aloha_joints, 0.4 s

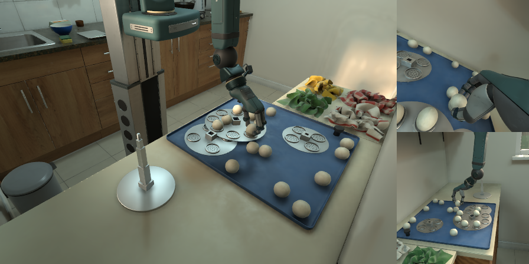R joints 20 54 118 -34 14, 552 -157 87, 14 11 -98, 85 -52 7, 32, tips 15 23 124, 21 70 125, 4 69 126. Torso joints 827. Base. Camera 701 -770 494, -40 70 -59, 85 52 3
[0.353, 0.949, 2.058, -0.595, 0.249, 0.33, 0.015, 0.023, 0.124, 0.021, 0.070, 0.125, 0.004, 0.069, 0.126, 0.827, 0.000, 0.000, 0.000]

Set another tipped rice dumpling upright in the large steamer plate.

[0.378, 0.970, 2.179, -0.804, 0.506, 0.18, 0.015, 0.027, 0.124, 0.021, 0.068, 0.125, 0.004, 0.068, 0.125, 0.827, 0.000, 0.000, 0.000]
